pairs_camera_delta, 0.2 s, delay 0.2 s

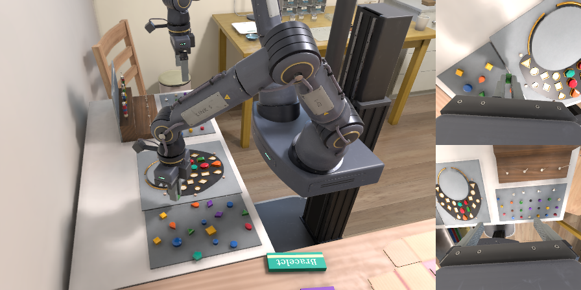R -118 -247 1085, 0 79 61, -26 -59 77, 110. L -114 132 893, -1 80 60, 35 -56 75, 11. Camera 1497, 0 -79 -61

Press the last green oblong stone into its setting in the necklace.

R: position x=+0 y=+0 z=+0 rotation rx=-0.1 ry=+0.0 rz=+0.0 | L: position x=+56 y=-55 z=+75 rotation rx=+0.2 ry=-20.2 rz=-15.9 grip=-11
